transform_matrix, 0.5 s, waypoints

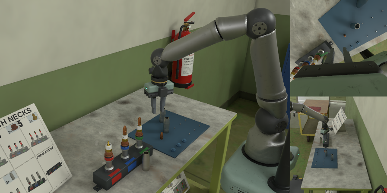R 440 185 991, 0 0 -100, -47 -88 0, 27. Base. Camera -137 1036 1525, 55 -72 -42, -79 -61 2
matrix: 0.884 -0.468 -0.002 0.440 -0.468 -0.884 0.004 0.185 -0.003 -0.003 -1.000 0.991; gripper: 0.027
base: 0.000 0.000 0.000

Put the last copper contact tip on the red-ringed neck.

matrix: 0.984 -0.179 -0.002 0.440 -0.179 -0.984 0.000 0.144 -0.002 0.001 -1.000 0.892
